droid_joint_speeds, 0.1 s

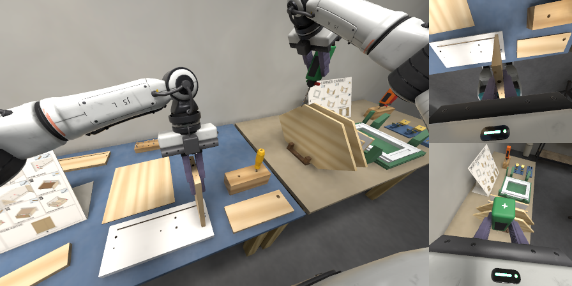R joints 114 41 -94 55 -130 108 -101, 582 -559 441, 12 -70 -70, -99 -17 0, 42. L joints 96 2 -86 76 -68 99 -103, 379 -50 228, -31 0 -95, 0 -100 0, 15. Torso joints 390. Base. Camera 152 -26 569, 73 -23 -64, -30 -95 0

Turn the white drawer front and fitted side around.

[0.00, 0.00, 0.00, 0.00, 0.00, 0.00, 0.00, 0.75, -0.05, 0.00, -0.04, 0.02, -0.04, -0.05, -0.01, 1.00, 0.000, 0.000, 0.000, 0.00]
